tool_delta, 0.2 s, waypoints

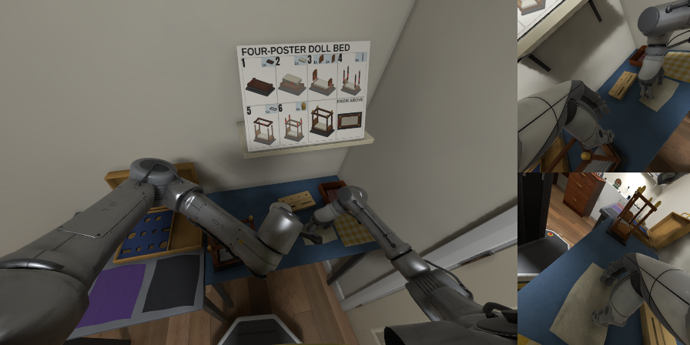R 275 759 384, 1 100 0, -98 1 -18, 58, tips 13 14 134, 26 88 135, 7 88 135, -11 44 71. L 77 552 284, 0 100 0, -13 0 -99, 32, tips 15 -27 134, 25 -74 136, 7 -74 135, -11 -43 71. Base. Head -4 45. Camera 784, 0 71 70, 100 0 0

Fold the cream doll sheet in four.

R500499503500500500499t500501500i500500500m500499500r500499500 L501500500500500500501t500500500i500500500m500500500r500500500 B500500500
